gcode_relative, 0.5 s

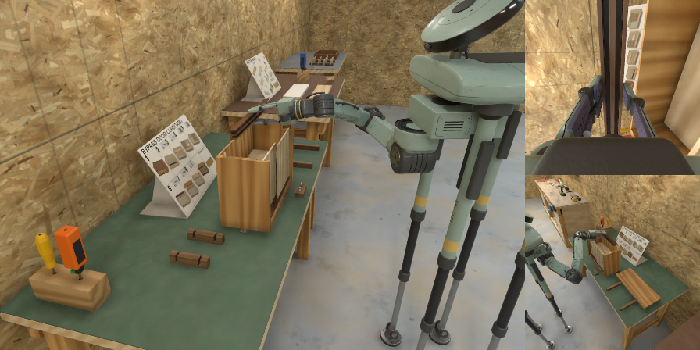R 730 -178 345, 94 -27 -21, -21 6 -98, 31. Base. Camera 675 1065 731, 3 -89 -45, -100 -2 -2

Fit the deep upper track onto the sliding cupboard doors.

G91 G1 X-3.3 Y5.8 Z-40.0 A0.3 B-0.2 C0.9 S22.0
